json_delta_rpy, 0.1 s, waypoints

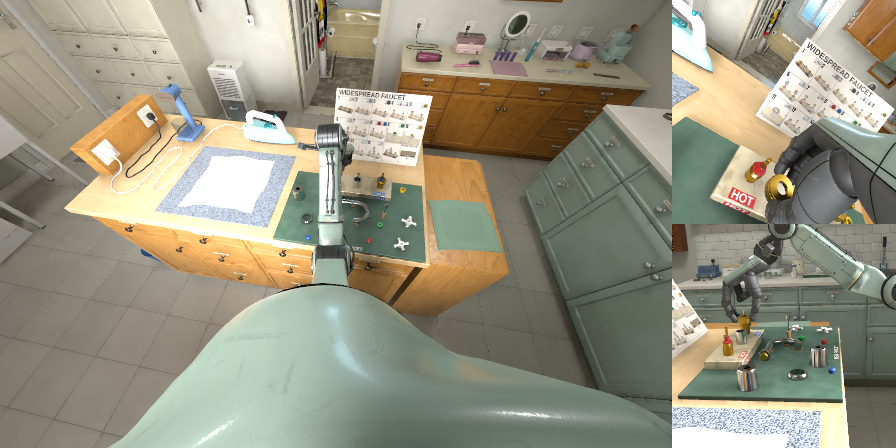R 746 -137 150, -2 0 -100, 88 -48 -2, 31, tips 20 32 149, 30 82 150, 7 81 150, -14 51 68. Camera 100 -13 762, 55 -10 -83, -18 -98 0

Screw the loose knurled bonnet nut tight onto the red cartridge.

{"arm": {"position": {"x": 51.0, "y": 0.6, "z": 0.0}, "rotation": {"roll": 0.2, "pitch": -0.8, "yaw": 7.1}, "grip": 0.14, "thumb": {"thumb_x": 1.0, "thumb_y": 17.6, "thumb_z": -4.2}, "index": {"index_x": -1.1, "index_y": -9.1, "index_z": -2.0}, "middle": {"middle_x": 0.7, "middle_y": -8.6, "middle_z": -3.1}, "ring": {"ring_x": 0.0, "ring_y": 0.0, "ring_z": -0.1}}}
